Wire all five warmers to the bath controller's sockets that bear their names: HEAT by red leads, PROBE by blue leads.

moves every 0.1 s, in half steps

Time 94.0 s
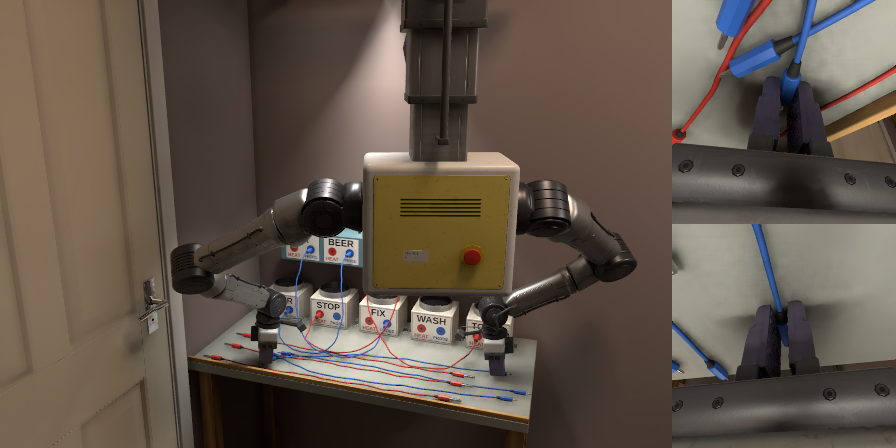C514 R611704624512599496534500594011e675616613 L447704646490599499511500401011e413613591

L496498489500538500500
L497498491500540500500
L498500494500538500500
L499500498500526500500
L500500500500514500510
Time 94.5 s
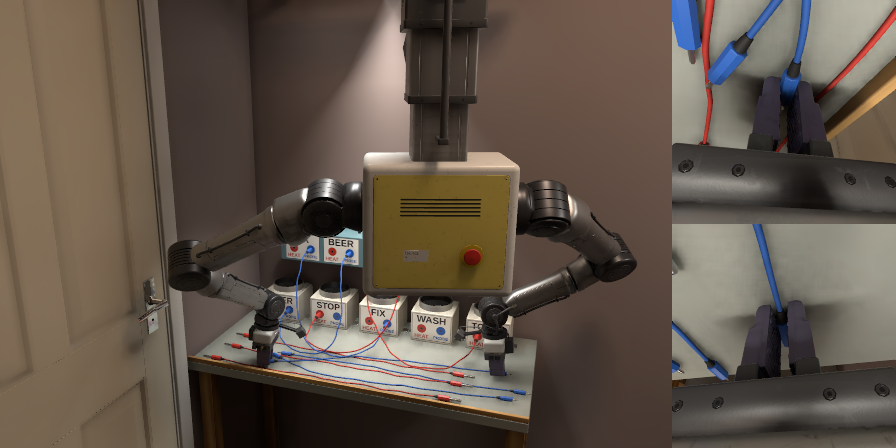C514 R611704624512599496534500594011e675616613 L447704645490599502481500402011e411611590

L500500500500506500500
hold
hold
hold
L502500499501500502500
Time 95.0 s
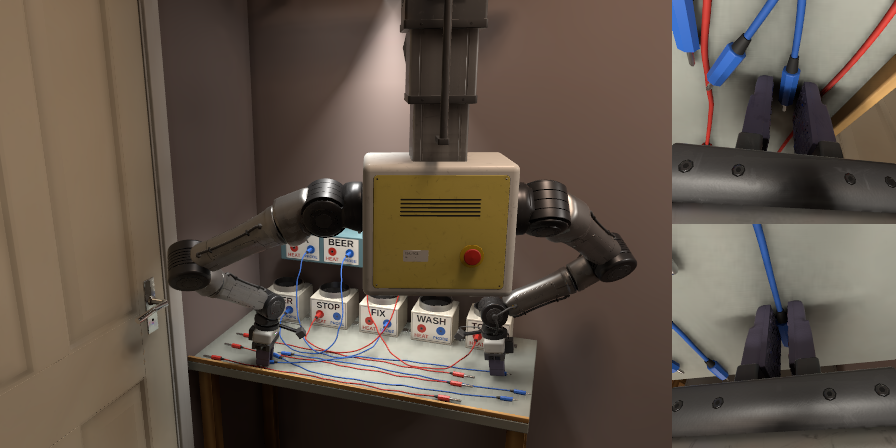C514 R611704624512599496534500594011e675616613 L447704645490599502479500402021e411611590

L506500498501500504500
L515500494503500507500
L521498494502500512500
L522498496502500512500
L516498498502500510479
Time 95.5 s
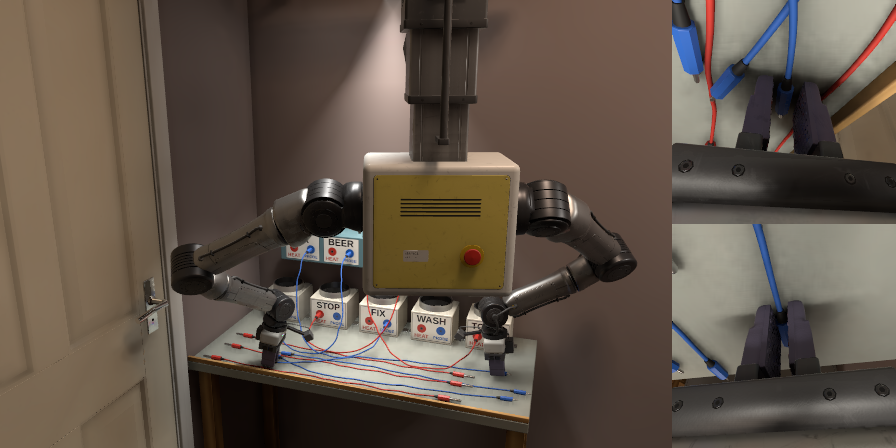C514 R611704624512599496534500594011e675616613 L450704644482598504479500402021e413613591

L508498499502500506500
R500500500
L500500500
hold
hold
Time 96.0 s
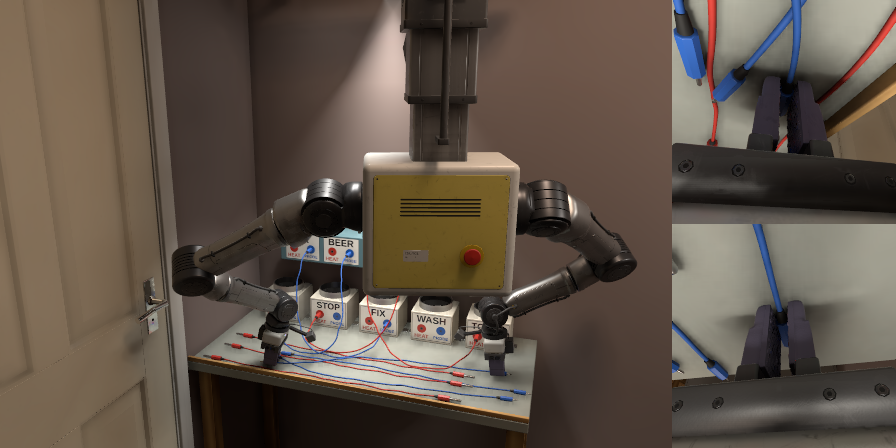C514 R611704624512599496534500594011e675616613 L452703644480598505479501402011e413614591

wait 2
R500492500 L502494499
R498482501 L506484498
R490468497 L512470498500502500500
R481456490500498500500 L521458499498506501500
R469446473500490500500 L530452500498516501500
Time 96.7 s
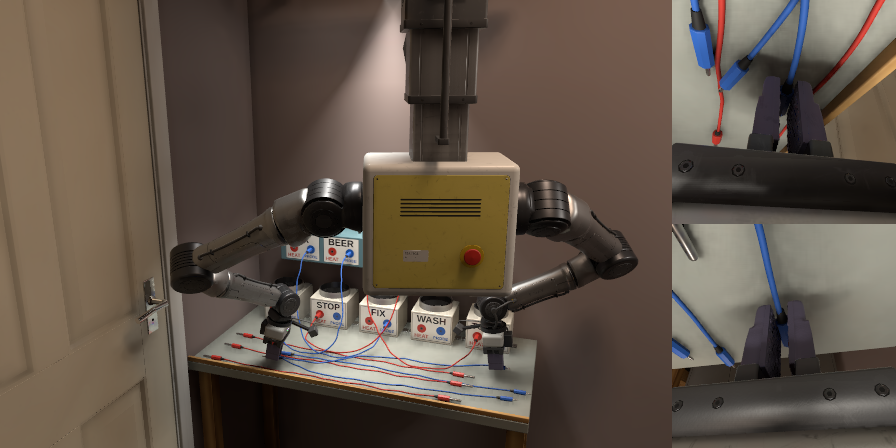C514 R610699624512599496534500594011e675614613 L453699643480598505478501402011e412612591

R460440455500480500500 L537450501500526500500
R450436442498470501500 L537454503500540500500
R443434440497462499500e465502537 L537458508500550500500
R441434462499456498500e451498552 L532462512500556500500
R441434490500452500500e444488561 L529466515500558500500
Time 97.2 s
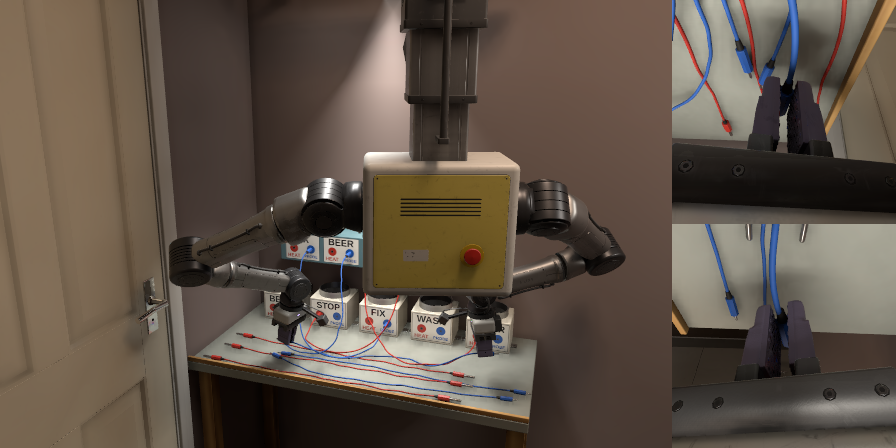C514 R596681611512599499505500600011e669614621 L463686645483598512443500418011e411609593

R441432513500448500500 L527470515500558500500
R442430528500444500500 L527472515500558500500
R443430536500444500500 L525474516498558501500e499486515
R443430543498444501500 L526476518498560501500e500486517
R446432554498444501500 L528480524500560500500e503492518
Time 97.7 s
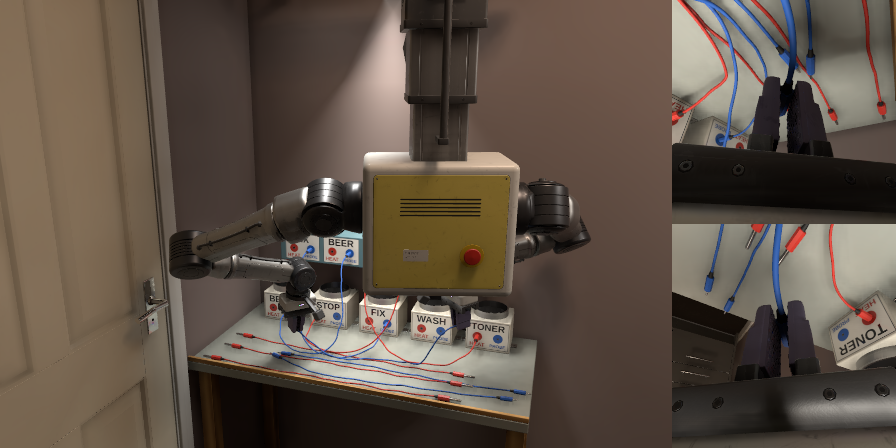C514 R582664616511599505462500592011e653604638 L470679648490598518411499453011e411606597

R451434568500444500500 L529484527500558500500e505498519
R454436583500444500500 L534488534500558500500
R459438596500446500500 L536494540500558500500
R461440602500446500500 L536498544500558500500
R464444599500448500500 L536500546500554500500
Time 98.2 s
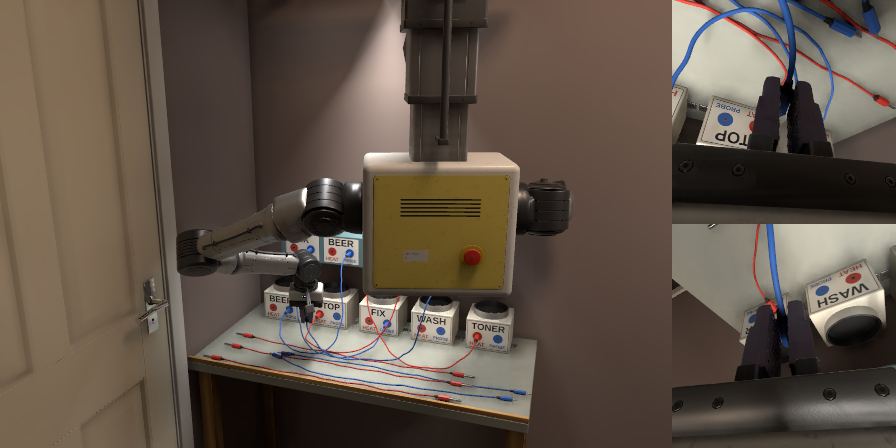C514 R569646640508599510419501558011e645585647 L479676658501598521401499510011e414607604

R472454590500458500500 L536508551500544500500
R484468578501468502500 L536518557500532500500
R498488565501480502500 L535532564500520500500
R510500556 L535540570
R516508549 L534544573500502500500
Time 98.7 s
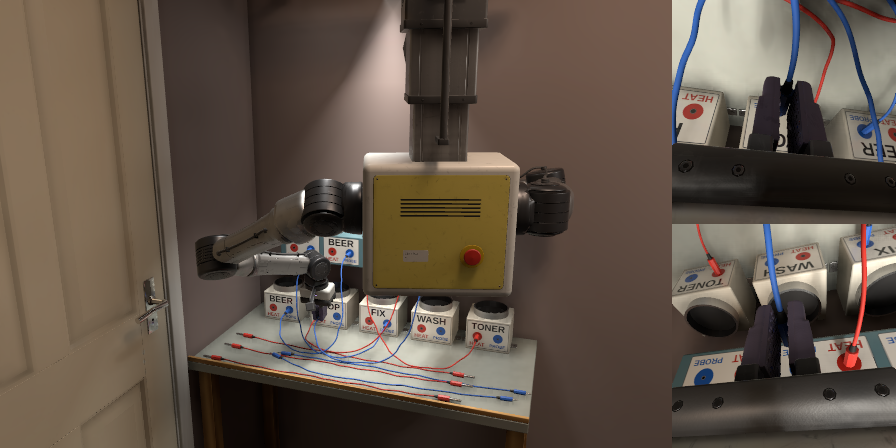C514 R566639659504599511407500536011e644578649 L488682674507598519407500536011e424615615

R517510547 L534544573e559530549
R516510543 L532544567e557526545
R514508537 L527538560
R510506528 L519530544
R506504517 L513518529
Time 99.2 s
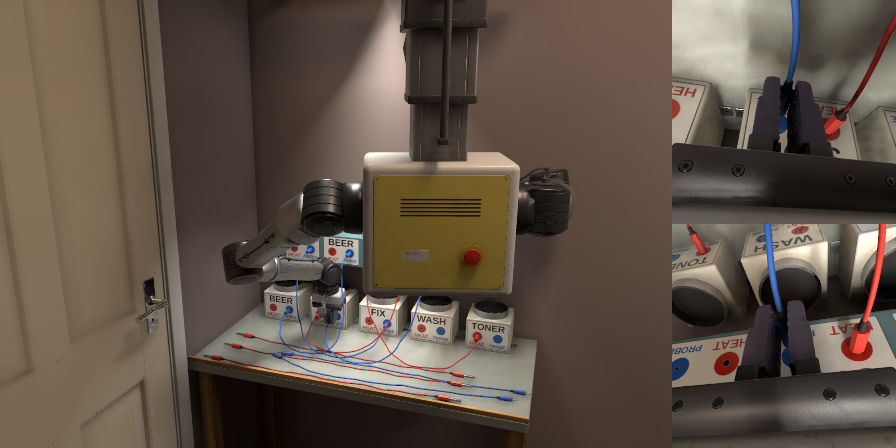C514 R570641670504599511407500536011e646578648 L496693690507598519407500536011e439622626

R501502508 L506508515
hold
hold
R500500500
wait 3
R501500502 L501500502
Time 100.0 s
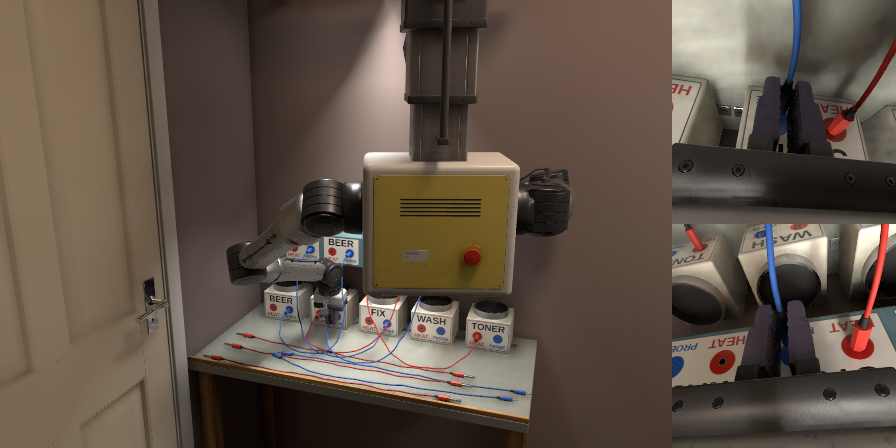C514 R570642671504599511407500537011e646578648 L497694692507598519407499536011e440622627

R500500506502498499500 L502498506499502498500
R502500510 L503498509
R502500510 L504498511
R503500509 L504500511
R505498509 L505500509
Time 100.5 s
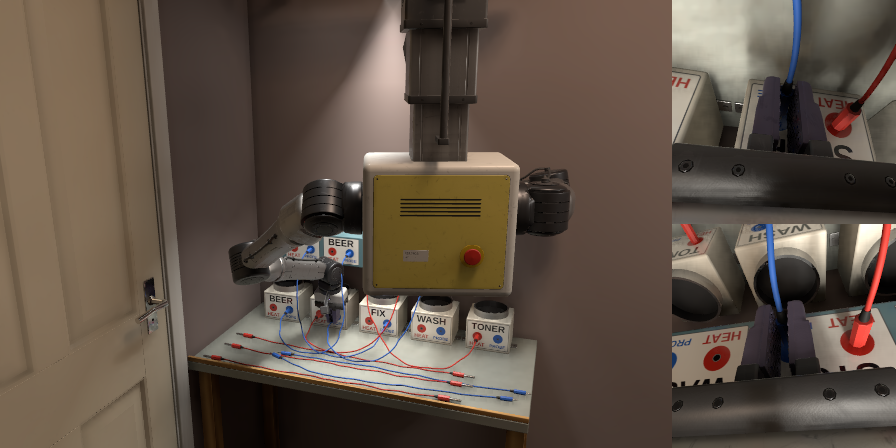C514 R571642673505599512407500536011e646578648 L498693694508598519407500536011e442622628

R503498509 L503498509502500499500
R504498511 L506498511
R505498513502500499500 L507496512
R506498515 L507494514
R508498516 L509494518504500499500
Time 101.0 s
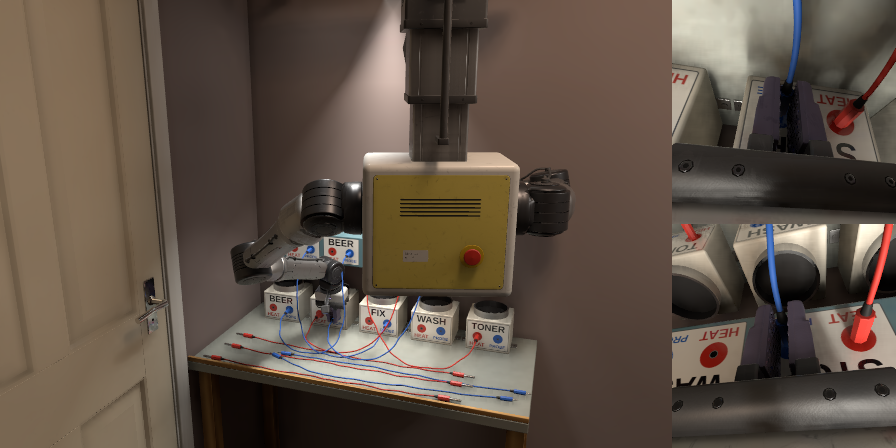C514 R571642675504599512407500536011e646578648 L498693696507598519407500536011e443622629

R509498518 L510494520
R510496520504502499500 L510492520
R511496524 L511490524506502498500
R512496526506502498500 L512490527
R512496527 L515488529
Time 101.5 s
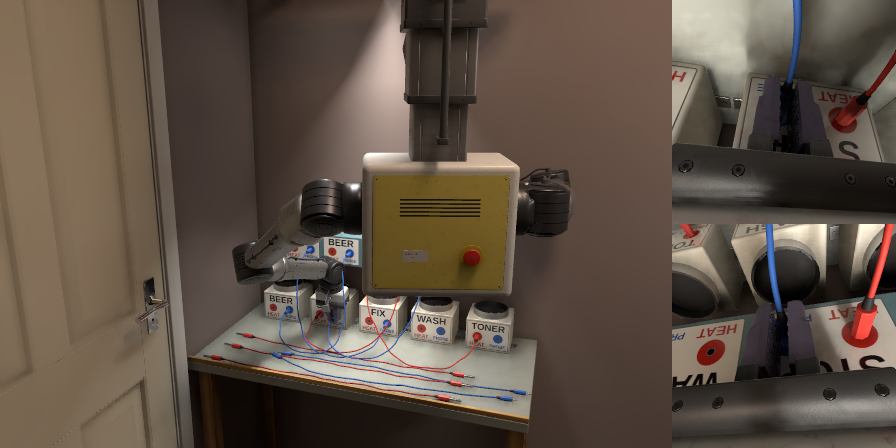C514 R572642676504599512407500536011e646578648 L498693697507598519407500537011e445623630

R512494527 L516486530507500495500
R516494530507502497500 L516484532
R517494534 L518484536
R518494536 L518482538509502497500
hold
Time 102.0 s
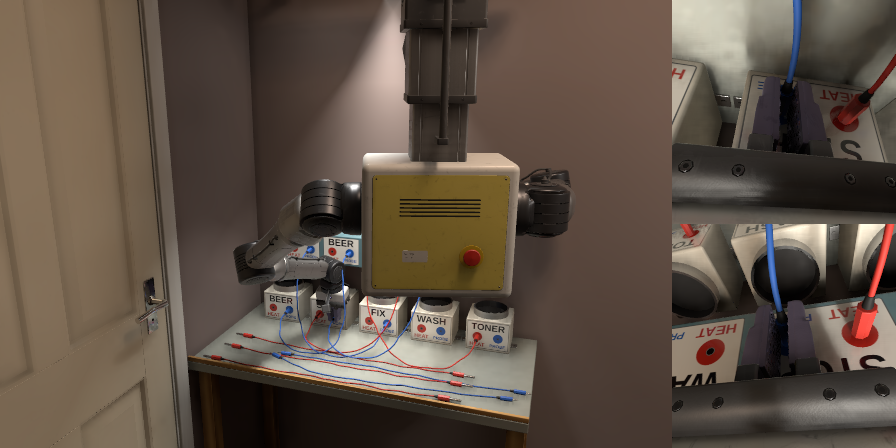C514 R572642676504599512407500536011e647577648 L499693697507598519407500537011e446623631

hold
hold
R509496518504500499500 L509490518504500499500
R501500502502500499510 L501498502500500500510
R499500498 L499500498
R500500500501500497500
